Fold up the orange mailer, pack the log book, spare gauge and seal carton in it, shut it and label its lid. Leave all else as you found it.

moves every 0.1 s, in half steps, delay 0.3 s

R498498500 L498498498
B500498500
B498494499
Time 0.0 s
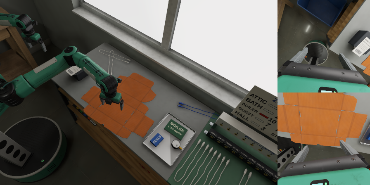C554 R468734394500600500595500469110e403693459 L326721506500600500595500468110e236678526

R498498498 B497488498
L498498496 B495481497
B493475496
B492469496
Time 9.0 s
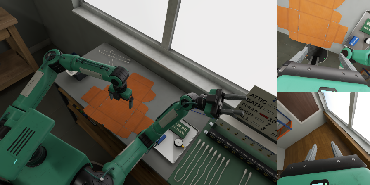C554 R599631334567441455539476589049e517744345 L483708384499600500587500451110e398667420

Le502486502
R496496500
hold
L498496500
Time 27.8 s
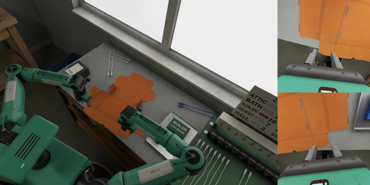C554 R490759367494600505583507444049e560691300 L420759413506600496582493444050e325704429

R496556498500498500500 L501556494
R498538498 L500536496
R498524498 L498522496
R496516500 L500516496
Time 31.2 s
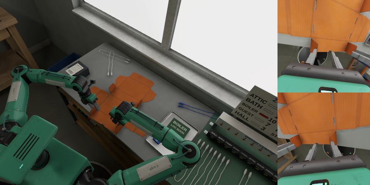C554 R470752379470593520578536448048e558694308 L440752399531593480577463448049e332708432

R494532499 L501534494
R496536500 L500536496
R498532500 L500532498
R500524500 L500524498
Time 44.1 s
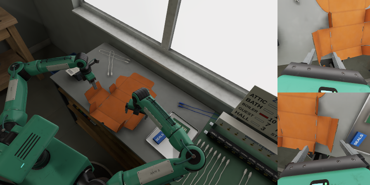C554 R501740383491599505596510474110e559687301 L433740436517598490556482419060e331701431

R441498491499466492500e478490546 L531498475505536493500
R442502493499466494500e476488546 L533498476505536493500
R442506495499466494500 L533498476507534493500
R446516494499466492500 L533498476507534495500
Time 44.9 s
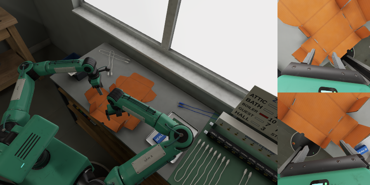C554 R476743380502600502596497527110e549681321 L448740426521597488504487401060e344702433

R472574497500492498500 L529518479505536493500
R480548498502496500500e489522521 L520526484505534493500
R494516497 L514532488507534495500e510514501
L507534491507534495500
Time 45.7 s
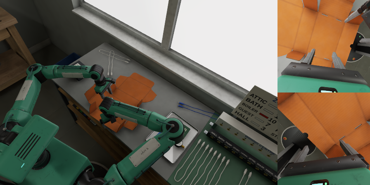C554 R467760379506600503588493546110e544689333 L458749419524596484451498413060e353708434

hold
hold
hold
hold
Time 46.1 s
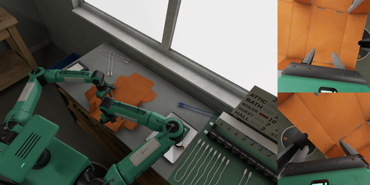C554 R467760380506600503589493546110e544689332 L458761419524596483444500417060e352715434

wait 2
R498522498 L500522498
R498544500 L502544498500502498500
R500544500 L502544498
R500530500 L500530498
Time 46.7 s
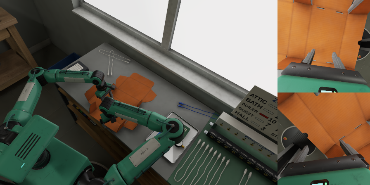C554 R467760380506600504589493546110e544689332 L458761419524596484444500417060e352715434

R502514502500500500500 L498528498
R505502507 L498530498e504510498
R507492509 L500520498
R509486511 L500522500
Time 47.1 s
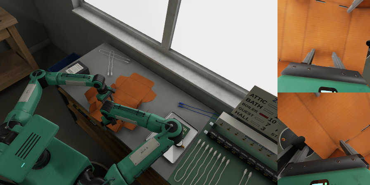C554 R467769380506600503589493546110e544694334 L458770419524596483443500418060e352720433

R509478513
R509474513
R510474515
R514474520
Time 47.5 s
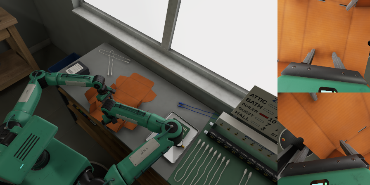C554 R469767382506600503588493546110e544694334 L458771419525595483443500418060e352720433

R516474522
R517476524 L498522498
R519480526e496484500
R519484528
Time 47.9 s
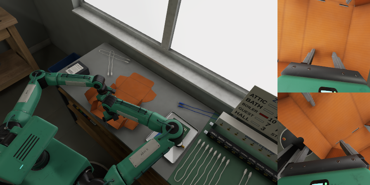C554 R471761385505600503588494547110e544692333 L458771419525595483444500417060e352720433

R517500524
R514516520
R514536520498502504500
R516552520495502511500
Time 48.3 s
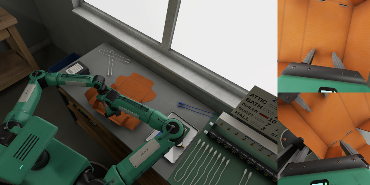C554 R474757390505600502588494547110e544689332 L458771419525595483444500417060e352720433

R514552516495502511500
R511548513495502509500
R505546509495502507500
R504544502495502507500 L498516498502502500515
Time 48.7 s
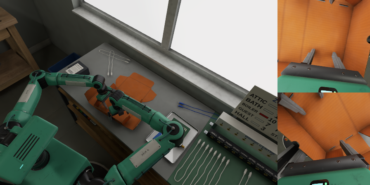C554 R476765393499600499588502547110e545694332 L458771419525595483444500417060e352720433

R502534500 L498486498
L502456504502500502531
L518454532505500509500
L535476563506500515500
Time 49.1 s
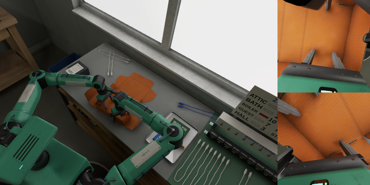C554 R477771395495600498589506546109e546700332 L458771419525595483443500418069e352720433

L541492575508500517500
L539494577508500517500e573470497
L529494578508500517500
L513496580510502517500
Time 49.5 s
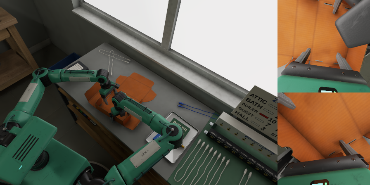C554 R477771395497600499589503546108e546700332 L463764428517598487443499418090e359715434

L478504570510502519500
L449506556508500517500
L460506532505500509500
L487504511
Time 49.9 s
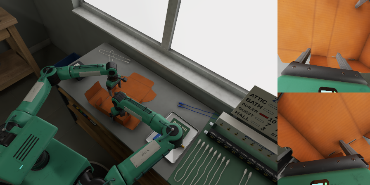C554 R477771395497600499589503546108e545700333 L467763445504600493443496418090e373710433

hold
L502500500
hold
hold
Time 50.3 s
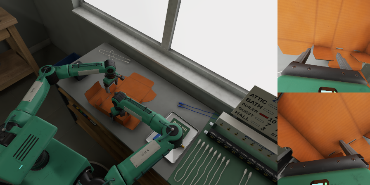C554 R477771395497600499589503546108e545700332 L460764451498600496443495418090e371709433

hold
hold
L502502502
L504504502
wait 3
L500500502500498502490
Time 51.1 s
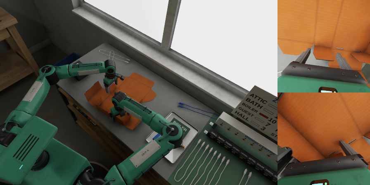C554 R477771395497600499589503546108e545700333 L460764451498600496443495418090e371709433

R502532498 L498500502
L496500498
L493498491
L493490489
L493482489
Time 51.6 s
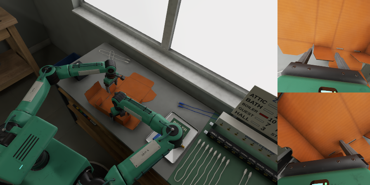C554 R477771395497600499589503546108e545700333 L460764451497600496444495418080e371709433

L492478483500500502500e492484503
L488476478e488482503
Re504526496 L483474472e482484502
L480476467
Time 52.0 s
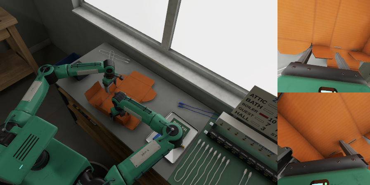C554 R477771395497600499589503546108e546700332 L459762449498600496444495417082e369708433

L478480465
R500532500 L478486465
L476492463
L474498463
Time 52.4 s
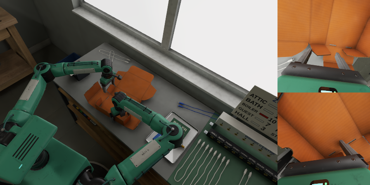C554 R478771395497600499589503546108e546700333 L456755444498600497444496417083e365704434

L474504463
L476510463
L478518465
L479524469498500502500
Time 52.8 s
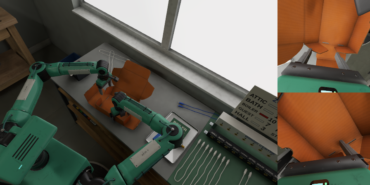C554 R477771395498600499589503546108e545700333 L451752437498600498444497417082e359703434

L488530482502500498500e482508500
L495532493504500496478
L498534500502500498500
L500534502
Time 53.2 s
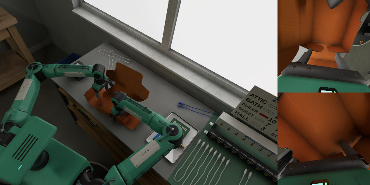C554 R477771395498600499589503546108e545700333 L446753430498600498444498417080e354704434

L500532502
hold
hold
hold
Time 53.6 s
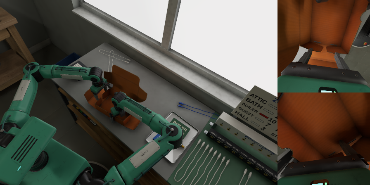C554 R477771395498600499589503546108e545700333 L445754428502600503444504417078e351704434

hold
hold
R500510496500498500500e500494498
R501486494505494491500
R497450494503496494500
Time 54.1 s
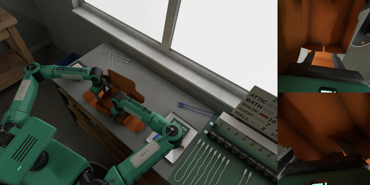C554 R477771395498600499589503546108e545700333 L444755428501600500444501417059e352705434

R491418491
R493408491498502502500
R499410494498504504500e499454488
R505424493493514509500
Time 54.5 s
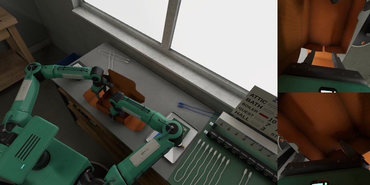C554 R478766394504600502588496548110e545695333 L445755429501600500444500417058e352705434

R509442489490524515500
R522460481488528517500
R533472474488530517500
R540486468488530517500
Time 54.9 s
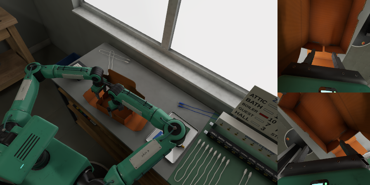C554 R477747393500600499590500543110e545686329 L445755429501600500444501417058e352705434

R540496466488530517500
R540500466488530517500
R542500469490528517500e529516441
R542500469490528517500e525514443
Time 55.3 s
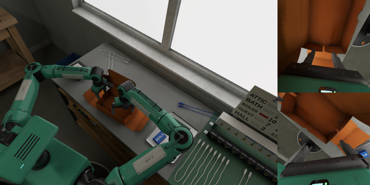C554 R484740387486599492596515521110e551687320 L445755429501600500444500417058e352705434

R542500469488528517500e523516442
R542500469488528517500
R542498471488530517460
R542496471488530517460
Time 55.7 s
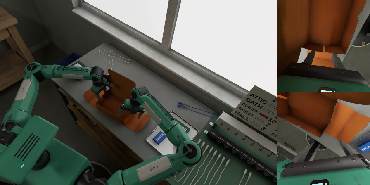C554 R494740380471595489596529498110e558691306 L445755429501600500444500417058e352705434

R540498470488528517460
R540498470488528517469
R542498471488530517500
R542504473488530517500
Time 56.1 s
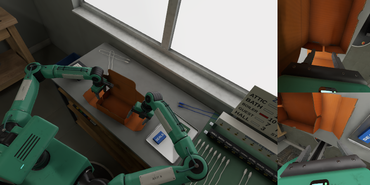C554 R503740373456589489588540473081e562695293 L445755429501600500444500417058e352705434

R537514474488528517500
R526528481488528517500e503518458
R517544490490528517500e502520468
R507566495493520511500e500524484
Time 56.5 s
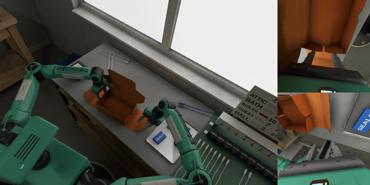C554 R513740367442581493573548451050e564699279 L445755429500600500444500417058e352705434

R500576498495510505500e500524496
R498548502498504502500
R498514502
hold
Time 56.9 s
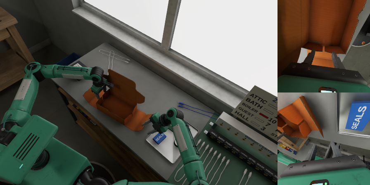C554 R518750363432574499556551435050e565704271 L445755429500600500444501417058e352704434

hold
hold
hold
R500500502
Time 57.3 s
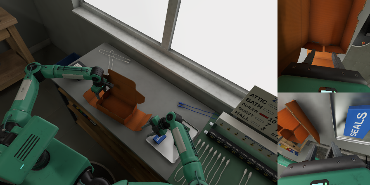C554 R517756364432573500554551433050e565706271 L445755429500600500444500417058e352705434

R500500504
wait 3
R470508519
R443516536
R443512536
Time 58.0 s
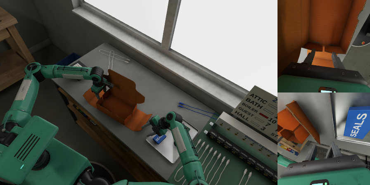C554 R518756364432573500554551433050e565706272 L445755429500600500444500417058e352705434

R456502529
R461492526e498494536
R461486524e496490532
R461482524e496492532
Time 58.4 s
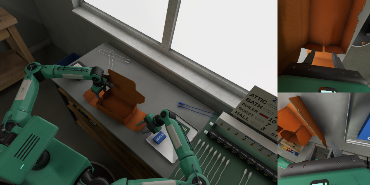C554 R509759370432573500554551433050e565707279 L445755429500600500444500417058e352705434

R461482526e496496532
R460484528e494492538
R461488526 Le502508500
R463492526
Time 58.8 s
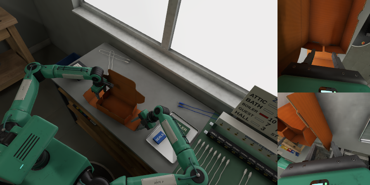C554 R500756375432573500554551433050e564705286 L445755429500600500444500417058e352705434

R463498526
R465504524
R467502520
R472502517
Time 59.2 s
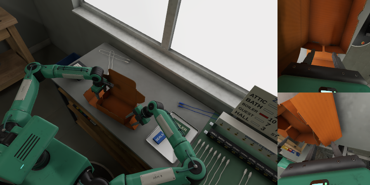C554 R492753380432573500554551433050e563702294 L445755428500600500444500417060e352704434

R478502518500500498500
R491506523493494489500
R503508525486486478500
R504510517483484474500
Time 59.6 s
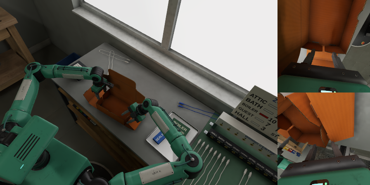C554 R485754385432573500554550433050e561703301 L445755429500600500444500417059e352704434

R500508504483484474500
R498510498483484472500
R496512498483484472500
R496514500483484474500
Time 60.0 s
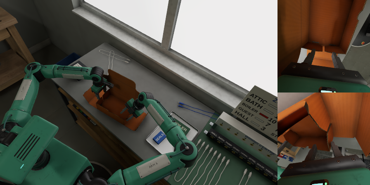C554 R485756389443581488566537434050e557699313 L445755429500600500444500417058e352704434

R498518500485486476500
R498520498488488480500e469488545
R498520498489492487488e476490531
R504518496495496491500e488500517
